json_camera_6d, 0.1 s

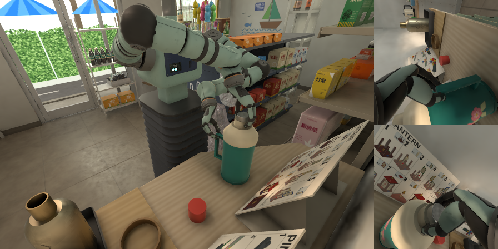R 189 -15 577, 4 85 53, 38 48 -79, 44, tips 12 8 104, 19 64 105, 3 65 105. L 122 43 683, 58 81 -2, 62 -43 65, 12, tips 12 -25 104, 18 -49 105, 4 -50 105. Base. Camera 559, -4 -85 -53
{"right": {"position": [0.189, -0.015, 0.577], "rotation": [0.924, -0.236, 0.301, 0.380, 0.477, -0.792], "gripper": 0.044, "thumb": [0.012, 0.008, 0.104], "index": [0.019, 0.064, 0.105], "middle": [0.003, 0.065, 0.105]}, "left": {"position": [0.122, 0.043, 0.683], "rotation": [-0.523, 0.393, 0.757, 0.623, -0.430, 0.654], "gripper": 0.012, "thumb": [0.012, -0.025, 0.104], "index": [0.018, -0.049, 0.105], "middle": [0.004, -0.050, 0.105]}, "base": [0.000, 0.000, 0.000]}

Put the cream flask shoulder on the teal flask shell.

{"right": {"position": [0.188, -0.012, 0.579], "rotation": [0.998, 0.000, -0.065, -0.055, 0.525, -0.849], "gripper": 0.029, "thumb": [0.016, 0.052, 0.090], "index": [0.017, 0.037, 0.096], "middle": [0.004, 0.049, 0.100]}, "left": {"position": [0.122, 0.043, 0.683], "rotation": [-0.523, 0.392, 0.757, 0.623, -0.431, 0.653], "gripper": 0.000, "thumb": [0.019, -0.064, 0.083], "index": [0.016, -0.019, 0.087], "middle": [0.004, -0.039, 0.100]}, "base": [0.000, 0.000, 0.000]}
